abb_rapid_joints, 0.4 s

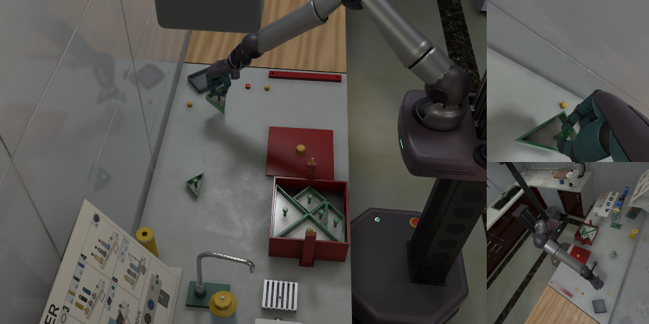R joints 32 61 24 72 -42 16 21, 713 -187 105, 0 0 -100, 98 -18 0, 3, tips 15 34 124, 16 59 126, 7 44 63, -9 41 57, -21 41 52. Torso joints 744. Base. Camera 483 1166 1363, 7 -64 -76, -99 -11 0
MoveAbsJ [32.1,61.3,23.5,71.6,-42.3,15.9,21.2], vmax, fine, tool0;
g_MoveTo 2.6;
Set_thumb [14.8,33.8,124.2];
Set_index [16.3,58.8,125.6];
Set_middle [6.6,44.0,63.3];
Set_ring [-9.4,40.9,56.8];
Set_little [-21.4,40.9,51.7];
Set_torso [744.2];
Set_base [0.0,0.0,0.0];

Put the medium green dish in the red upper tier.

MoveAbsJ [20.2,44.0,5.4,85.4,-38.3,17.4,45.1], vmax, fine, tool0;
g_MoveTo 0.0;
Set_thumb [15.3,42.6,122.2];
Set_index [17.6,49.3,122.6];
Set_middle [6.6,45.0,62.4];
Set_ring [-10.0,43.6,55.2];
Set_little [-21.2,40.9,51.3];
Set_base [0.0,0.2,0.0];
